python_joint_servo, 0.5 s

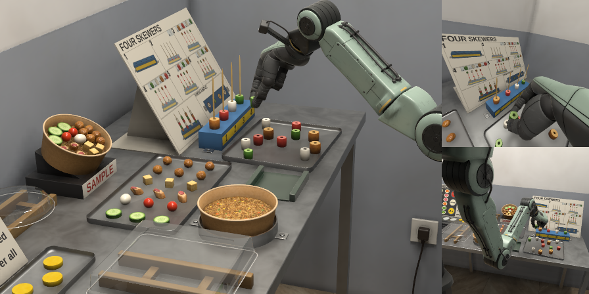R joints -12 15 113 -11 -85 51, 669 119 143, 23 36 -91, 84 -55 0, 5, tips 19 39 148, 21 72 150, 8 52 79, -13 49 71. Torso joints 636. Base. Camera -542 1154 672, 73 -56 -38, -62 -79 -2
arm.servo_j([-0.210, 0.254, 1.970, -0.190, -1.487, 0.885])
arm.gripper.move(0.005)
arm.move_thumb(0.019, 0.039, 0.148)
arm.move_index(0.021, 0.072, 0.150)
arm.move_middle(0.008, 0.052, 0.079)
arm.move_ring(-0.013, 0.049, 0.071)
torso.move(0.636)
base.move(0.000, 0.000, 0.000)

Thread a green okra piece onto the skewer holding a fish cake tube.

arm.servo_j([-0.315, 0.499, 1.744, -0.483, -1.625, 1.221])
arm.gripper.move(0.000)
arm.move_thumb(0.021, 0.053, 0.144)
arm.move_index(0.023, 0.058, 0.145)
arm.move_middle(0.008, 0.054, 0.075)
arm.move_ring(-0.013, 0.051, 0.068)
